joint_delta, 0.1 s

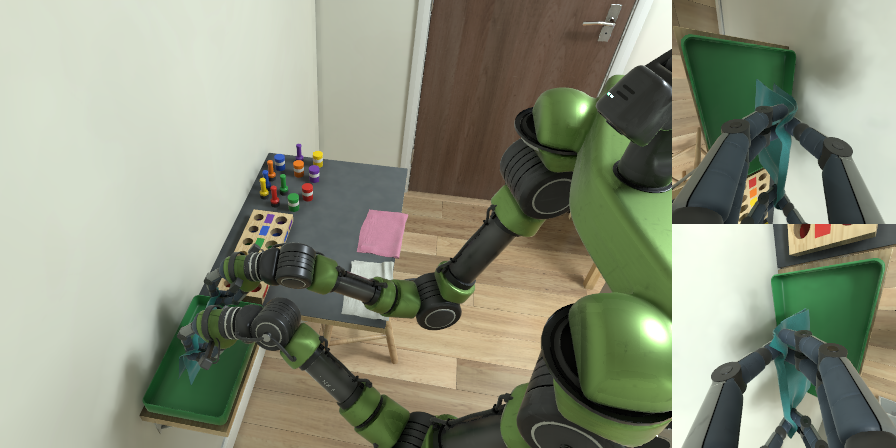R joints -17 18 106 -22 -51 -161, 706 -86 159, 58 0 -81, -81 0 -58, 0, tips 0 -8 145, 12 3 147, -12 2 147. L joints -21 19 104 -26 -51 -158, 707 55 160, 59 0 -81, 81 0 59, 0, tips 0 5 145, 12 -4 148, -12 -4 146. Torso joints 506. Base. Camera 313 549 1045, 14 -71 -69, -98 -19 0

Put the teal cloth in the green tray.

R516556410519511492500t500530481i500475486m500475485 L519555410525511492501t500470480i500527483m500524486 B500500500
